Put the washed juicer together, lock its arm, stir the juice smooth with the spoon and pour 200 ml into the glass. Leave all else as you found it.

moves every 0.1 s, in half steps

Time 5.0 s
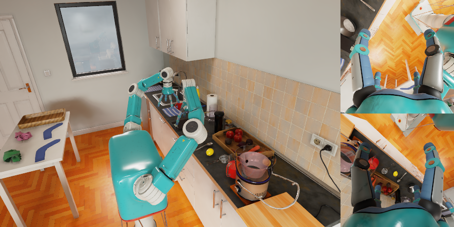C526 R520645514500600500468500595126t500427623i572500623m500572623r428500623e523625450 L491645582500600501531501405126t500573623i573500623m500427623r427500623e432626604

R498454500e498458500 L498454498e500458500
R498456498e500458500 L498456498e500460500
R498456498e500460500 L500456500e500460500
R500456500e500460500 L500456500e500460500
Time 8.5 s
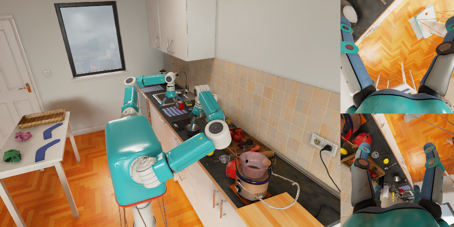C526 R535649508496596527431478569126t500427623i572500623m500572623r428500623e545619425 L495662603500600500548500412126t500596607i596500608m500404608r404500608e424618612

R531556484516472499500 L509584546500486500500t500500499
R531556484518472499500 L506572540502490500500
R533556484518472499500 L504554528502492500500
R527548486514476499500 L503530516
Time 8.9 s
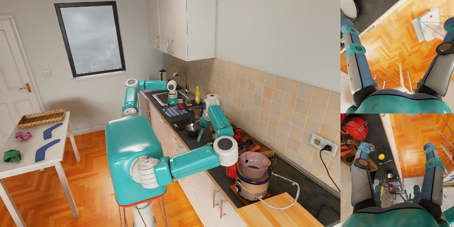C526 R542662505490592537417471549126t500427623i572500623m500572623r428500623e551633416 L496678611500600500555500417126t500595607i594500611m500406611r406500611e425622613

R519536489510482499500 L500510506500498498500
R512520493508488498500
R504506498
R498500498500500500500
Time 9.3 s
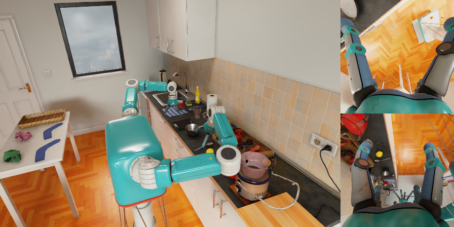C526 R546667504487590542413469539126t500427623i572500623m500572623r428500623e552639412 L497680612500600500556500417126t500595607i594500611m500406611r406500611e425622614

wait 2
R498496500
hold
L498494498
hold
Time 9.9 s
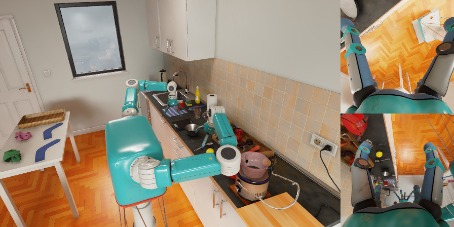C526 R546667504487590542413469539126t500427623i572500623m500572623r428500623e552639412 L497679612500600500556500417126t500595607i594500611m500406611r406500611e425622613

hold
hold
B500500498
B501500494
B503500487
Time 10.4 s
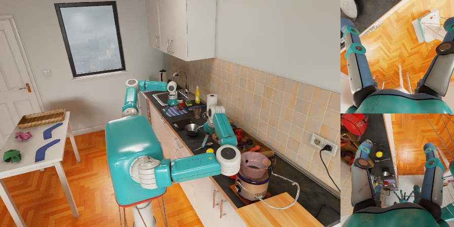C526 R546667504487590542413469539126t500427623i572500623m500572623r428500623e552639412 L497679612500600500556500417126t500595607i594500611m500406611r406500611e426622614

B504500478
R500498498 B505499471
B506498466
R500498498 B508497462
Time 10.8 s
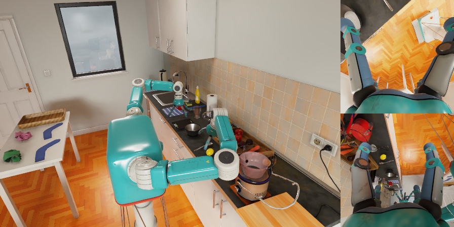C526 R550667497490590543417469546126t500427623i572500623m500572623r428500623e548639404 L510679608500600500549500413126t500595607i594500611m500406611r406500611e439622616

B509496457
L504498498 B510495452
R500498498 L502498498e500494498 B511493449
Le502490496 B513491448
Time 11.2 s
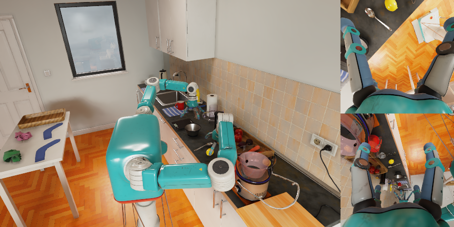C526 R557667481498590544426469560126t500427623i572500623m500572623r428500623e540639390 L537679598500600500533500406126t500595607i594500611m500406611r406500611e468621617

B514489447
B514487445
B515485442
B517483442
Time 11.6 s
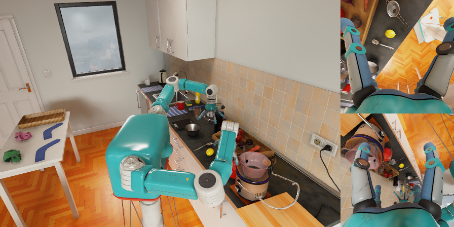C526 R562667459507590543441469574126t500427623i572500623m500572623r428500623e525639374 L568679578500600499512499401126t500595607i594500611m500406611r406500611e505621612

B519481442
B519479440
B520477438
B520475439
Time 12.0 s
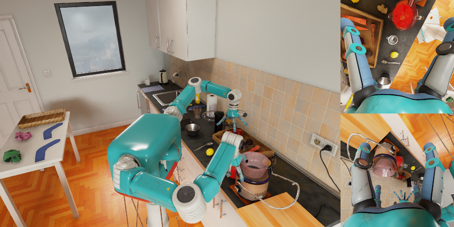C526 R563667434517590540460469586126t500427623i572500623m500572623r428500623e507639361 L597679548500600500488500401126t500595607i594500611m500406611r406500611e544621596

R500498498 L500498498 B520473439
B519471438
B518469439
B518466442
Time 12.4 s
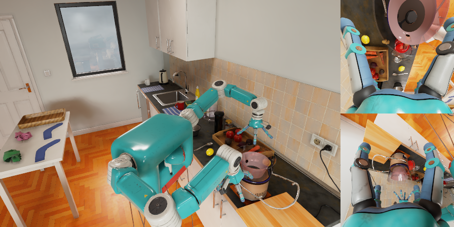C526 R559667409527590535483469594126t500427623i572500623m500572623r428500623e486639351 L620679510500600500463500407126t500595607i594500611m500406611r406500611e581620570

B518464445
B516462446
B515460448
L496496502 B514457453
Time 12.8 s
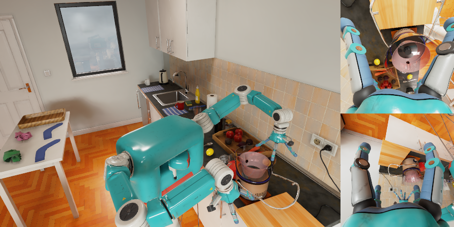C526 R550667386534590528505469595126t500427623i572500623m500572623r428500623e467639347 L633679471500600500443500418126t500595607i594500611m500406611r406500611e608620538

B513455458
B512453462
B510451467
B509449472
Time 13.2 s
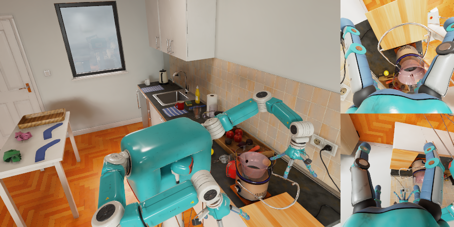C526 R540667370538590521522469593126t500427623i572500623m500572623r428500623e451639347 L636679438500600500429500429126t500595607i594500611m500406611r406500611e625620509

B507448479
L500498502 B505446484
B504444490
B502443497
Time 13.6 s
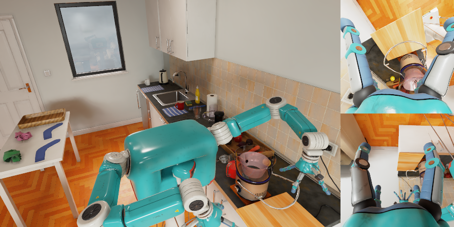C526 R532667360541590516533469589126t500427623i572500623m500572623r428500623e441639348 L636679417500600500421500438126t500595607i594500611m500406611r406500611e633621489

B500442503
B499441508
L499496510 B497441508
B494441507
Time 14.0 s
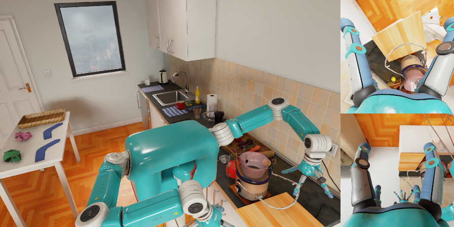C526 R534667360540590517531469590126t500427623i572500623m500572623r428500623e443639345 L637679419500600500423500437126t500595607i594500611m500406611r406500611e632621491

B490443487
L498498498 B487445475
B483445475
B479446475
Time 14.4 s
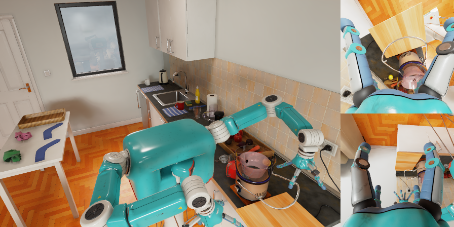C526 R534667365540590518529469591126t500427623i572500623m500572623r428500623e443639349 L636679426500600500424500435126t500595607i594500611m500406611r406500611e629621498

B475446475
B470447474
B465448474
B461448474
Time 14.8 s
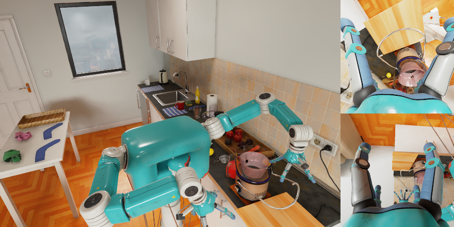C526 R529667376540590518529469591126t500427623i572500623m500572623r428500623e439639360 L631679437500600500424500435126t500595607i594500611m500406611r406500611e624621509

L498496504 B457449474
B453450473
B450451473
B447452473
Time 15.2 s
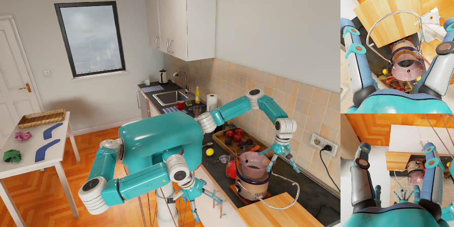C526 R521667393540590518529469591126t500427623i572500623m500572623r428500623e431639377 L623679454500600500424500435126t500595607i594500611m500406611r406500611e616621526

B443453472
B439455472
B437456471
B435457471
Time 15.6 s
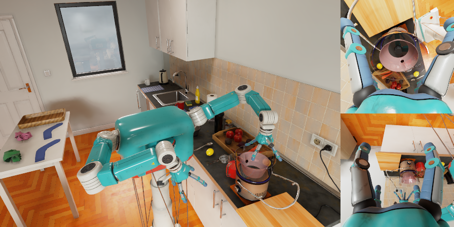C526 R511667416540590518529469591126t500427623i572500623m500572623r428500623e420639400 L612679477500600500424500435126t500595607i594500611m500406611r406500611e606621548

B432459471
B431460471
R498496504 B429462471
B427463471
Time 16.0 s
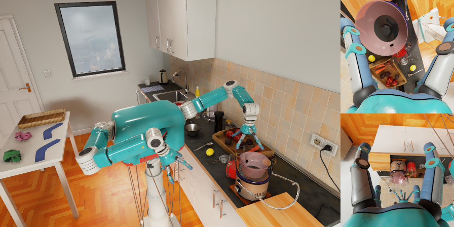C526 R499667442540590518529469590126t500427623i572500623m500572623r428500623e408639426 L600679503500600500424500435126t500595607i594500611m500406611r406500611e594621575

B426464471
B425466471
B424468471
B424469471
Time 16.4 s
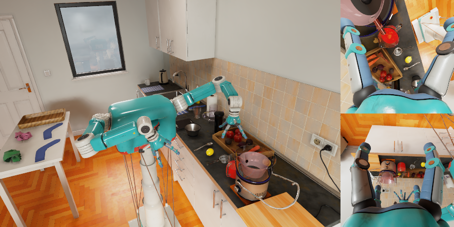C526 R485667472540590518530469590126t500427623i572500623m500572623r428500623e394639456 L587679532500600500423500436126t500595607i594500611m500406611r406500611e581621603

B423471471
B423472471
B424474470
B425475470
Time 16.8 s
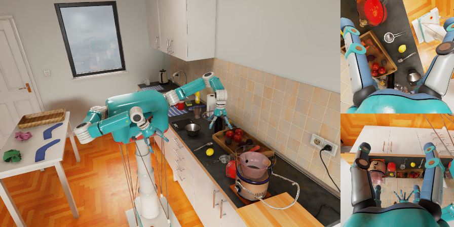C526 R471667502540590518530469590126t500427623i572500623m500572623r428500623e380639486 L573679562500600500423500436126t500595607i594500611m500406611r406500611e568621633

B426477471
B427478471
B428480471
B430481471
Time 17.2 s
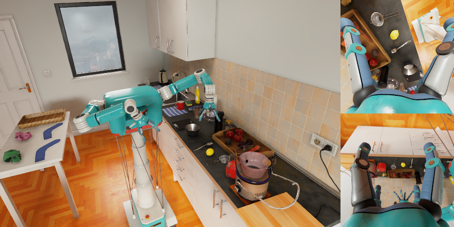C526 R458667531540590517530469590126t500427623i572500623m500572623r428500623e367639516 L560679590500600500423500436126t500595607i594500611m500406611r406500611e555621662

B431483470
R500498502 L500496502 B434484470
B437485471
L500498502 B439486471
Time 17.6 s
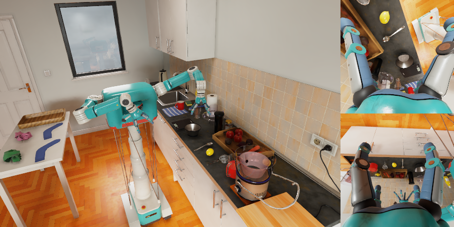C526 R446667557540590517531469590126t500427623i572500623m500572623r428500623e355639542 L549679616500600500423500436126t500595607i594500611m500406611r406500611e544621688

L500498502 B442488471
B445489471
B448490471
B451491470
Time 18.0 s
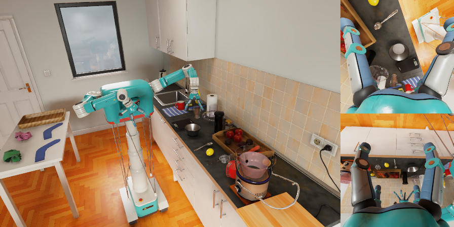C526 R436667580540590517531469590126t500427623i572500623m500572623r428500623e345639565 L539679638500600500423500437126t500595607i594500611m500406611r406500611e534621710

B455492470
B459492471
B463493471
B467494471
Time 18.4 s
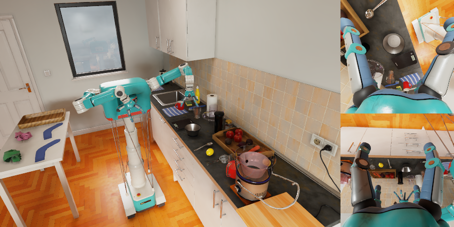C526 R429667597540590517531469590126t500427623i572500623m500572623r428500623e338639582 L532679655500600500422500437126t500595607i594500611m500406611r406500611e527621726

B471494472
B475495473
R500496502 B480495473
B484495477
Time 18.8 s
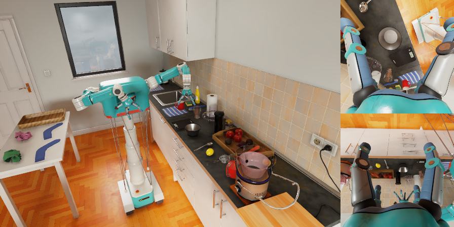C526 R423667606541590516533469589126t500427623i572500623m500572623r428500623e332639593 L527679663500600499421499438126t500595607i594500611m500406611r406500611e523621734

B488494482
B493494484
R500498504 L500498504
hold
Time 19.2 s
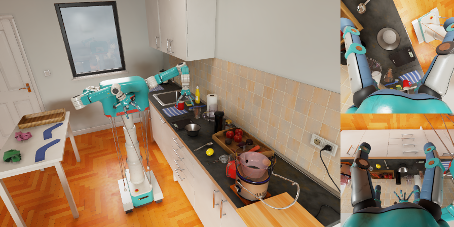C526 R419667608541590515535469588126t500427623i572500623m500572623r428500623e328639598 L525679662500600500420500440126t500595607i594500611m500406611r406500611e523621734

hold
hold
hold
hold
